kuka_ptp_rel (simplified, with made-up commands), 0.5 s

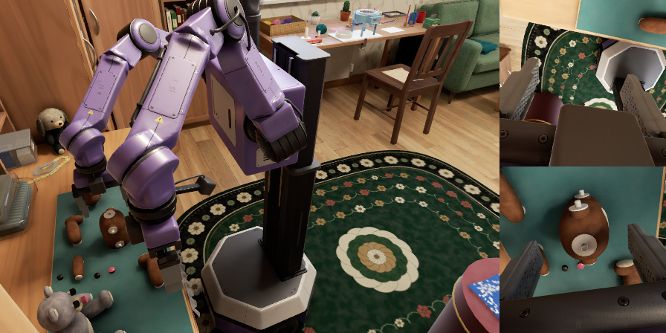R joints 124 -13 45 72 126 73 125, 498 85 136, 0 0 -100, -100 1 0, 94. L joints 158 -16 -46 112 51 -78 -32, 389 436 276, 0 0 -100, 0 -100 0, 94. Torso joints 667. Base. Camera 398 822 757, -31 -73 -61, -92 40 0

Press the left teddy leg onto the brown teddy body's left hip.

R: PTP_REL {A1 -8.91, A2 -1.92, A3 -0.77, A4 -2.98, A5 -4.94, A6 -4.53, A7 4.99}
L: PTP_REL {A1 0.10, A2 -0.06, A3 -0.02, A4 0.08, A5 -0.01, A6 -0.04, A7 -0.01}
